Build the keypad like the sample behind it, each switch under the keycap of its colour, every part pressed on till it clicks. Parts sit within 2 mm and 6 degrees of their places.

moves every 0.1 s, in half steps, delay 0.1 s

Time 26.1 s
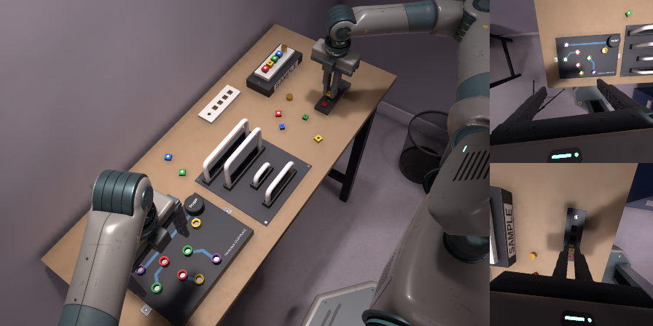C557 R547751477500600500580500441014e632684473 L444699327500600500552500585128e438651244

R499534496
R502530498
R502520498
hold
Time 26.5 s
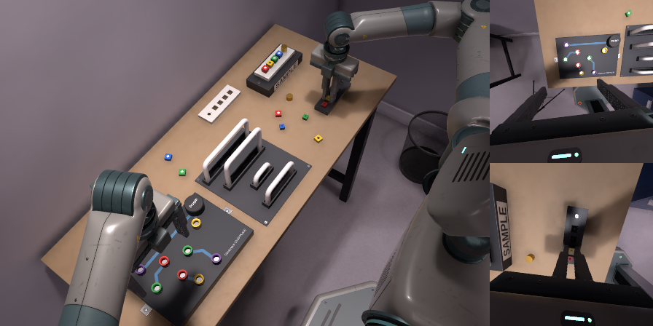C557 R547756477500600500580500441014e631684473 L444698327500600500552500585128e438652244

hold
hold
hold
hold
R500506498
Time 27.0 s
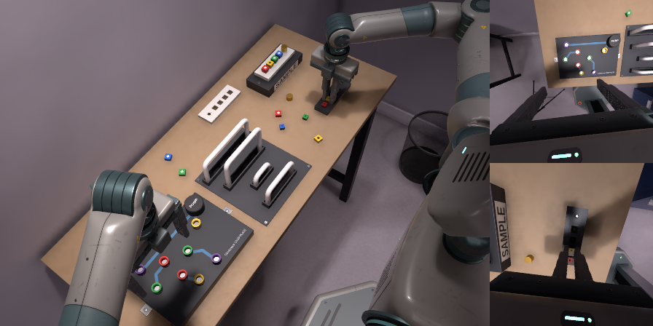C557 R547757477500600500580500441014e632684473 L444699327500600500552500585128e438652244

R500512498
R500516498
R502520498
R502520498
R502518498
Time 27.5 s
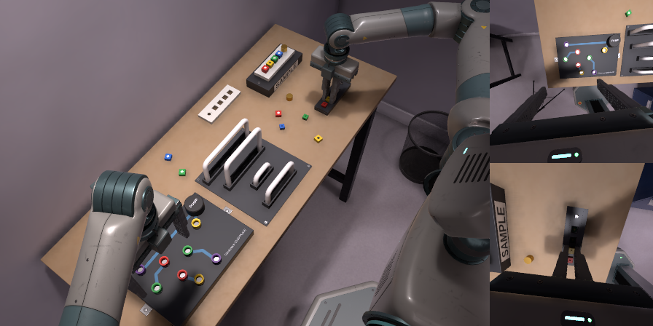C557 R547757477500600501580500441014e631685473 L444698326500600500552500585128e438652244

R502510498
R502502498
hold
hold
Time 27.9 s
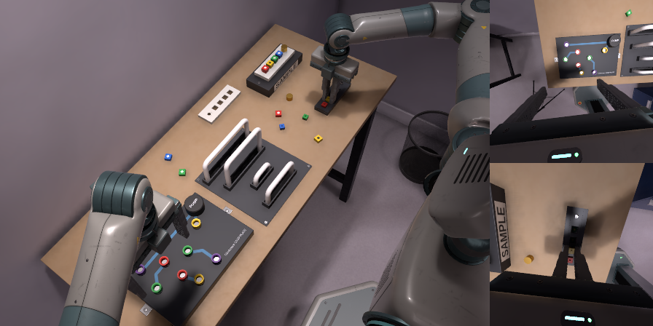C557 R547757477500600500580500441014e631685473 L444699326500600500552500585128e438652245

hold
hold
hold
R500500498500500500523
hold
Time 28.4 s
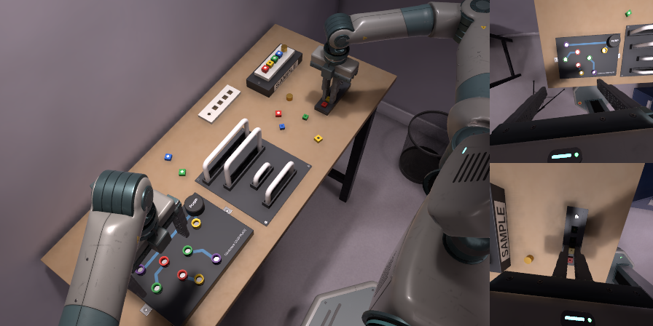C557 R547757477500600500580500441014e632685473 L444698326500600500552500585128e438652244

hold
hold
R501494496
R499468494
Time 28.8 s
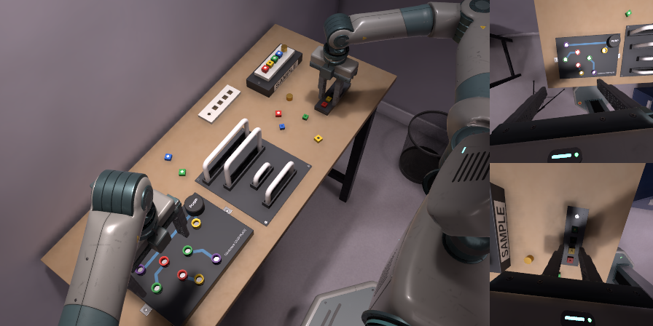C557 R547757477500600500580500441037e631685473 L444698327500600500552500585128e438652244

R489442488500498500500
R460436468500492500500
R429448446500486500500
R409478430500482500500e400490520
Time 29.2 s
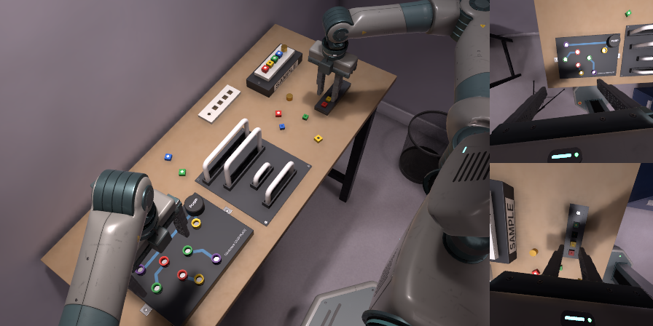C557 R543750474500600500582500442037e630683474 L444698327500600500552500585128e438652244

R407506430500482500500e396494519
R428528444
R457538462
R479530480
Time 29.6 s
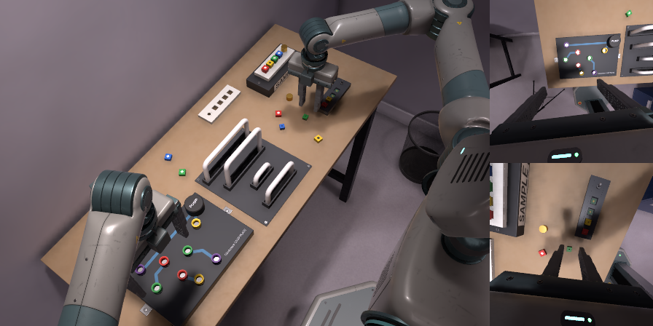C557 R529751464501600500586500450037e615682477 L444699327500600500552500585128e438652244

R494518491
hold
hold
R500498498500498500500
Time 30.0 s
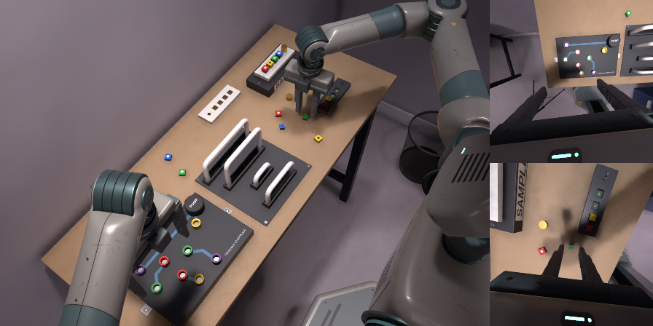C557 R528754463500600500587500450037e612684477 L444698327500600500552500585128e438652244

hold
hold
hold
R502512500
R502526500
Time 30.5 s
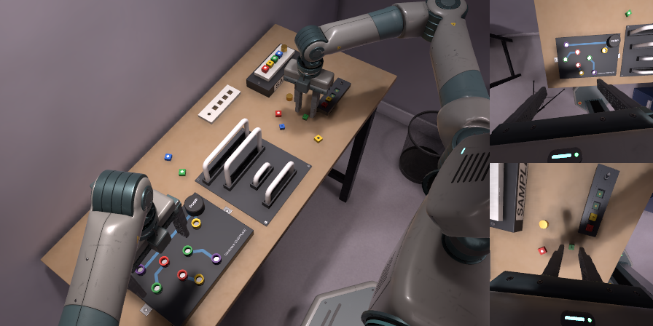C557 R528754463500600500587500451037e611684477 L444698326500600500552500585128e438652244

R502534500
R502530500
R502520498
R502508498500498502500
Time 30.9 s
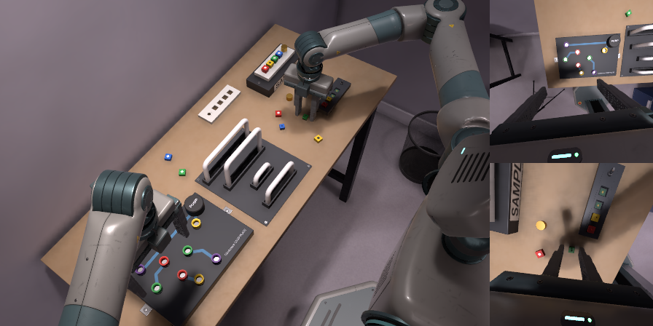C557 R528759463501600500587499451037e611685477 L444698327500600500552500585128e438652244

hold
hold
hold
R502498498500500500463
